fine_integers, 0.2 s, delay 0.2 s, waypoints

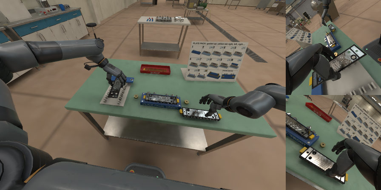R 473 -294 87, 2 7 -100, 100 2 2, 68, tips 17 5 123, 27 89 125, 6 89 124, -16 89 121. L 560 245 118, -9 -1 -100, -3 100 0, 53, tips 17 -12 123, 27 -81 125, 6 -81 125, -16 -80 121. Base. Camera 128 12 543, 65 9 -75, 14 -99 0
47280,-29355,8730,-21732,-22137,-1058,6769,1703,478,12333,2739,8876,12484,560,8918,12422,-1636,8900,12100,55971,24503,11815,435,-30529,65,5284,1669,-1151,12347,2665,-8093,12475,560,-8076,12464,-1557,-8022,12083,0,0,0

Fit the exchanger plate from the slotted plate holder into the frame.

47280,-29304,8786,-21822,-22024,-1025,6764,1715,513,12332,2708,8803,12480,560,8889,12424,-1605,8859,12096,55278,20465,12140,11583,-28465,336,3789,1785,-3077,12072,2565,-6996,12373,560,-7490,12364,-1571,-7687,12132,11,-1,1
